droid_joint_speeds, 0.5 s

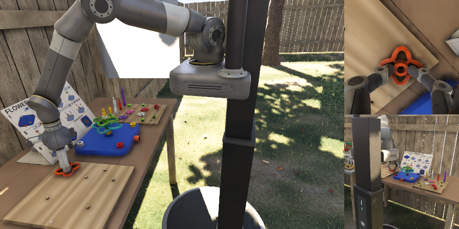R joints -49 66 -20 84 22 41 44, 555 351 30, 0 0 -100, 75 -66 0, 27, tips 0 -28 175, 30 122 159, 0 23 178, -30 122 159. Torso joints 917. Base. Camera -104 833 559, 32 -84 -43, -94 -33 -5

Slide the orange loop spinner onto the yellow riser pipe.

[-0.01, -0.08, -0.02, 0.06, -0.02, 0.03, -0.01, 0.93, 0.000, 0.007, -0.004, 0.000, -0.026, 0.016, 0.000, -0.012, -0.005, 0.000, -0.023, 0.015, 0.000, 0.000, 0.000, 0.000]
